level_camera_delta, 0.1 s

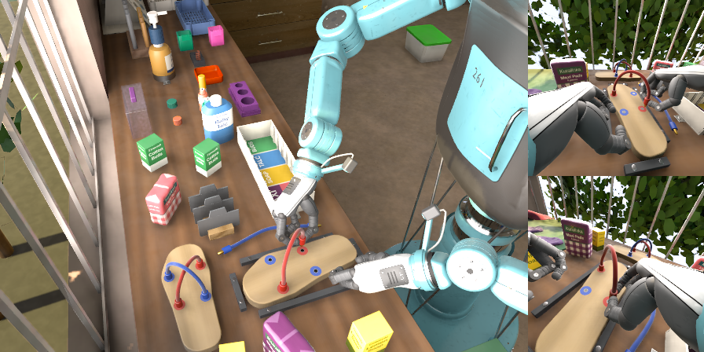R 73 667 494, 23 85 -47, -88 -3 -48, 2, tips 18 33 107, 19 56 109, 6 45 62. L 156 651 430, -33 71 62, 88 0 47, 18, tips 17 -24 106, 17 -69 108, 7 -44 74. Base. Camera 707, 0 69 72, 100 0 0

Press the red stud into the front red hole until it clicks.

R502503496496500499498t501518489i504481485m500500500 L500500500500500500501t501500500i500500500m500500500
